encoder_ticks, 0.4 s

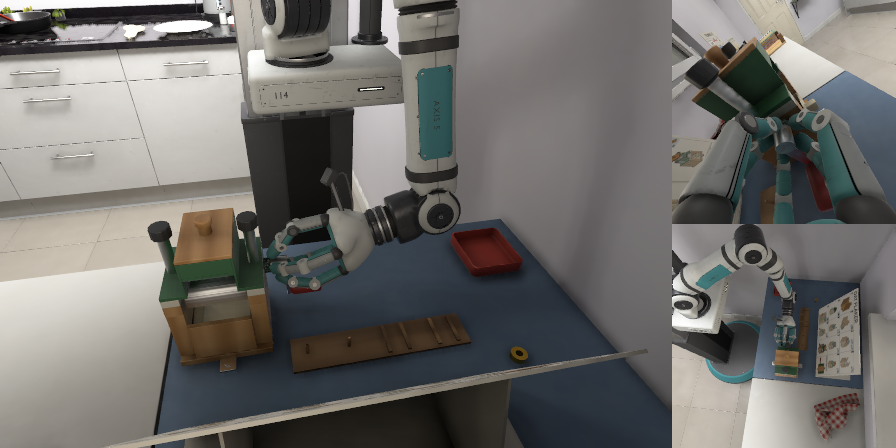R joints -19 57 110 -67 78 -12, 483 -90 108, 0 -96 -28, 0 28 -96, 25, tips 0 -18 147, 22 -7 147, 13 17 147, -13 17 148, -19 -6 147. Torso joints 719. Base. Camera 967 -90 534, -79 15 -60, 19 98 -1
1826,2699,3295,1283,2940,1908,25,0,-18,147,22,-7,147,13,17,147,-13,17,148,-19,-6,147,719,0,0,2048

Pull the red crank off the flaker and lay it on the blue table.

1826,2699,3295,1283,2940,1907,8,0,-18,146,14,-4,147,9,13,146,-11,16,147,-18,-6,146,719,0,0,2048
